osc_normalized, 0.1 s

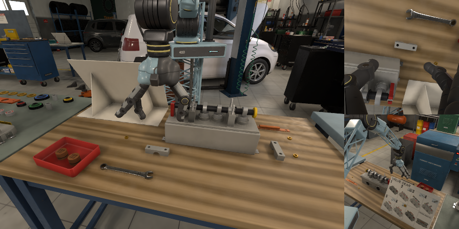R 760 -263 150, -1 0 -100, -29 -96 1, 97, tips 0 -62 176, 30 122 159, 0 59 178, -30 124 157. Base. Camera 1221 -312 394, -87 16 -47, 18 98 0

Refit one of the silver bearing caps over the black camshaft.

[0.006, -0.023, -0.059, 0.004, -0.002, -0.048, -0.28, 0.000, 0.000, 0.000, 0.000, 0.000, 0.000, 0.000, 0.000, 0.000, 0.000, 0.000, 0.000, 0.000, 0.000, 0.000]
